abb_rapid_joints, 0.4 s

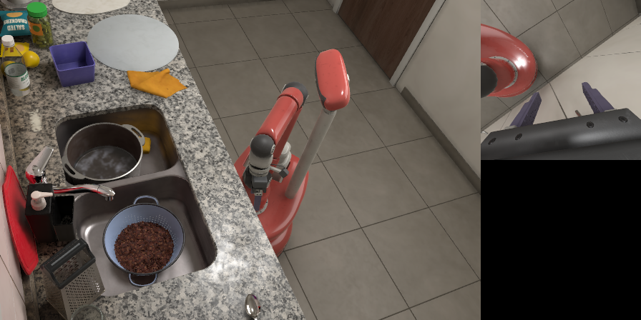R joints 4 -32 2 120 12 80 62, 288 44 702, 22 18 -96, 87 40 28, 80. Torso joints 87. Camera 1219 127 2029, -62 -11 -78, -38 91 17
MoveAbsJ [3.9,-31.9,2.3,119.8,12.4,79.6,62.3], vmax, fine, tool0;
g_MoveTo 79.8;
Set_torso [87.3];

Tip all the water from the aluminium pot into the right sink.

MoveAbsJ [4.1,-31.7,2.4,119.4,12.5,79.9,62.2], vmax, fine, tool0;
Set_torso [130.5];
